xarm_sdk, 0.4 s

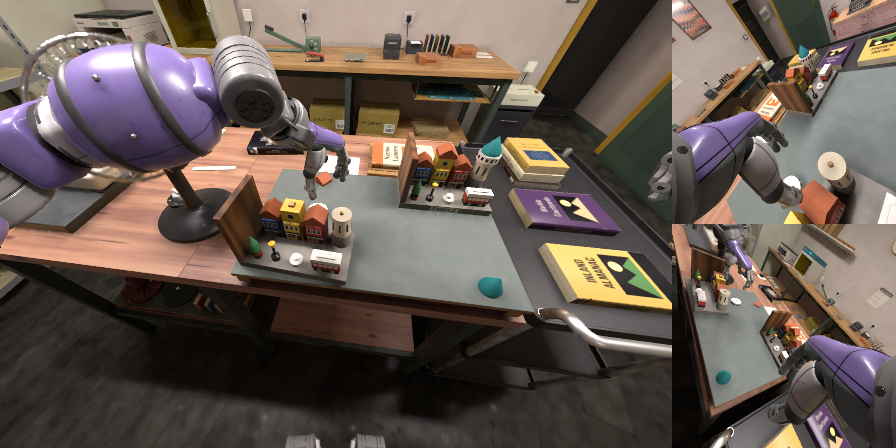R 329 -430 282, 0 0 -100, 88 48 0, 46, tips 15 16 124, 23 78 126, 7 77 125, -10 40 66. L 495 17 185, 0 -1 -100, -76 65 0, 63, tips 15 -7 124, 24 -86 125, 6 -86 125, -10 -40 66. Base. Head 0 49. Camera 140 0 466, 66 0 -75, 0 -100 0
right.set_servo_cartesian([329.3, -430.0, 281.8, 179.8, 0.0, 118.8])
right.set_gripper_position(411)
right.move_thumb(15.1, 16.0, 124.3)
right.move_index(23.4, 77.6, 125.6)
right.move_middle(6.5, 77.5, 125.1)
right.move_ring(-10.3, 40.0, 65.8)
left.set_servo_cartesian([495.4, 17.4, 185.1, -179.9, -0.4, -130.6])
left.set_gripper_position(562)
left.move_thumb(14.7, -7.4, 124.4)
left.move_index(23.8, -85.8, 125.5)
left.move_middle(6.2, -86.0, 125.4)
left.move_ring(-9.8, -40.2, 65.8)
base.move(0.0, 0.0, 0.0)
head.move(-0.1, 48.6)

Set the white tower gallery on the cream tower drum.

right.set_servo_cartesian([329.4, -430.0, 281.6, 179.9, 0.0, 118.8])
right.set_gripper_position(412)
right.move_thumb(15.0, 16.0, 124.1)
right.move_middle(6.5, 78.0, 125.1)
right.move_ring(-10.5, 40.1, 65.4)
left.set_servo_cartesian([542.3, 44.3, 154.1, -179.9, 0.3, -129.6])
left.set_gripper_position(561)
left.move_thumb(14.8, -7.4, 124.4)
left.move_index(23.5, -86.4, 125.4)
left.move_middle(6.3, -86.5, 125.4)
left.move_ring(-9.8, -40.4, 65.1)
